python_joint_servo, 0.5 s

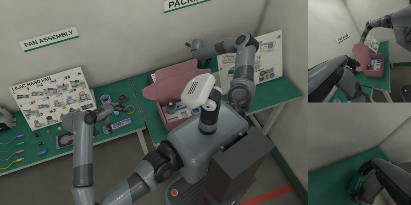R joints 90 73 -123 89 77 -64 125, 594 -487 809, -2 10 -99, 8 -99 -10, 54, tips 16 10 124, 27 81 125, 6 82 124, -13 41 58. L joints -22 85 51 129 142 -76 -26, 363 245 1092, -9 -28 -96, -38 90 -22, 96, tips 17 13 122, 29 -106 123, 6 -107 125, -18 -107 121. Torso joints 586. Base. Camera -245 342 2004, 52 -25 -81, -56 -82 -10
right.servo_j([1.578, 1.272, -2.142, 1.554, 1.338, -1.124, 2.185])
right.gripper.move(0.054)
right.move_thumb(0.016, 0.010, 0.124)
right.move_index(0.027, 0.081, 0.125)
right.move_middle(0.006, 0.082, 0.124)
right.move_ring(-0.013, 0.041, 0.058)
left.servo_j([-0.382, 1.486, 0.892, 2.256, 2.471, -1.331, -0.460])
left.gripper.move(0.096)
left.move_thumb(0.017, 0.013, 0.122)
left.move_index(0.029, -0.106, 0.123)
left.move_middle(0.006, -0.107, 0.125)
left.move_ring(-0.018, -0.107, 0.121)
torso.move(0.586)
base.move(0.000, 0.000, 0.000)

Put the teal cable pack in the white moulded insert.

right.servo_j([1.791, 1.403, -2.109, 1.635, 1.415, -1.320, 2.049])
right.gripper.move(0.040)
right.move_thumb(0.018, 0.029, 0.122)
right.move_index(0.026, 0.071, 0.124)
right.move_middle(0.006, 0.071, 0.123)
right.move_ring(-0.013, 0.042, 0.057)
left.servo_j([-0.379, 1.489, 0.895, 2.252, 2.474, -1.335, -0.458])
torso.move(0.584)
